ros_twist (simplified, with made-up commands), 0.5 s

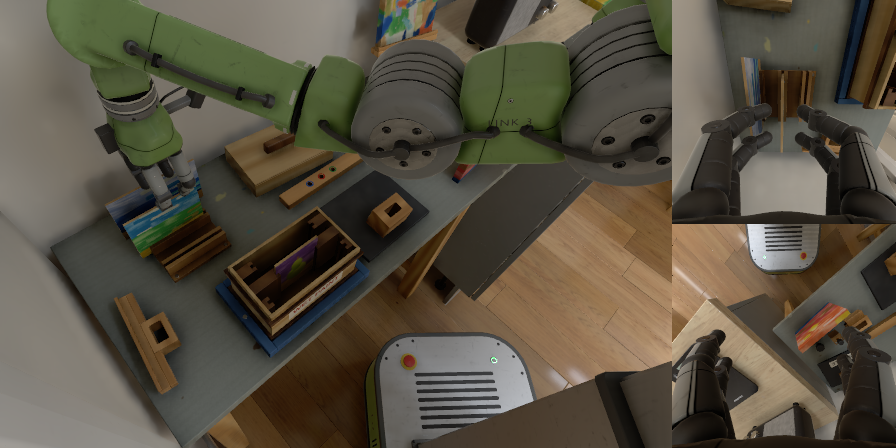R 389 -4 242, 0 0 -100, 0 100 0, 126, tips 18 -74 147, 18 74 147, -18 74 147, -18 -74 147. L 228 656 147, 0 0 -100, -77 -64 0, 27, tips 18 21 146, 18 -22 147, -18 -22 146, -18 22 146. Base. Camera -157 474 649, 54 -11 -83, -4 -99 11

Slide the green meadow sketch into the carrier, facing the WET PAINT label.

right_twist: {linear: {x: 0.000, y: 0.000, z: 0.000}, angular: {x: 0.00, y: 0.00, z: 0.00}}
right_gripper: {position: 0.126}
right_thumb: {thumb_x: 0.000, thumb_y: 0.000, thumb_z: 0.000}
right_index: {index_x: 0.000, index_y: 0.000, index_z: 0.000}
right_middle: {middle_x: 0.000, middle_y: 0.000, middle_z: 0.000}
right_ring: {ring_x: 0.000, ring_y: 0.000, ring_z: 0.000}
left_twist: {linear: {x: 0.000, y: 0.002, z: -0.007}, angular: {x: 0.00, y: 0.00, z: 0.00}}
left_gripper: {position: 0.027}
left_thumb: {thumb_x: 0.000, thumb_y: 0.000, thumb_z: 0.000}
left_index: {index_x: 0.000, index_y: 0.000, index_z: 0.000}
left_middle: {middle_x: 0.000, middle_y: 0.000, middle_z: 0.000}
left_ring: {ring_x: 0.000, ring_y: 0.000, ring_z: 0.000}
cmd_vel: {linear: {x: 0.000, y: 0.000}, angular: {z: 0.000}}
